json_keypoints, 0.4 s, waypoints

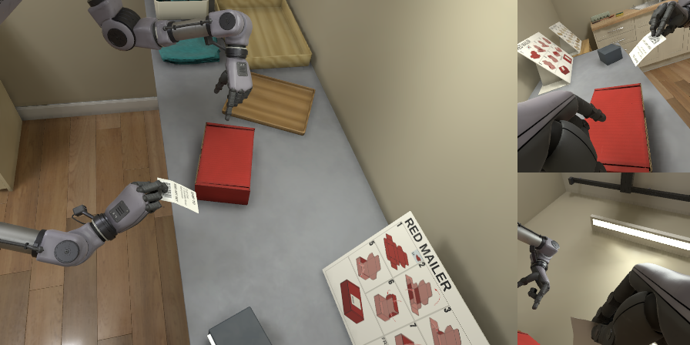R 420 -237 187, 60 69 -42, 34 25 91, 0, tips 15 39 124, 21 50 125, 5 51 123, -12 43 56, -28 40 51. L 521 108 165, -26 -14 -96, -51 86 1, 71, tips 15 12 123, 26 -105 125, 5 -44 74, -11 -40 66, -27 -38 60. Base. Camera 611 -737 986, 4 60 -80, 99 10 12
{"right": {"points": [348.9, -319.8, 237.3, 417.0, -239.8, 178.4, 423.8, -234.8, 196.5], "thumb": [15.4, 39.2, 123.8], "index": [20.6, 49.7, 125.4], "middle": [5.0, 51.0, 122.9], "ring": [-11.8, 43.0, 55.7], "little": [-27.8, 40.3, 51.1]}, "left": {"points": [551.8, 125.0, 280.1, 497.3, 147.6, 166.1, 543.9, 69.2, 164.8], "thumb": [14.9, 12.0, 123.0], "index": [25.8, -104.7, 124.7], "middle": [5.0, -43.8, 74.0], "ring": [-11.3, -40.3, 66.1], "little": [-27.1, -37.7, 59.7]}, "base": [0.0, 0.0, 0.000]}

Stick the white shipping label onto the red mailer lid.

{"right": {"points": [356.4, -246.3, 223.3, 443.8, -180.0, 173.7, 451.1, -178.7, 192.3], "thumb": [18.6, 50.2, 119.9], "index": [19.8, 44.2, 123.1], "middle": [5.0, 46.6, 120.5], "ring": [-11.7, 43.1, 55.7], "little": [-27.6, 40.4, 51.1]}, "left": {"points": [583.0, 119.0, 269.3, 517.5, 134.1, 159.9, 569.0, 58.7, 156.9], "thumb": [14.7, 12.2, 123.5], "index": [25.6, -104.2, 124.6], "middle": [5.0, -43.8, 74.1], "ring": [-11.4, -40.3, 66.2], "little": [-27.1, -37.7, 59.8]}}
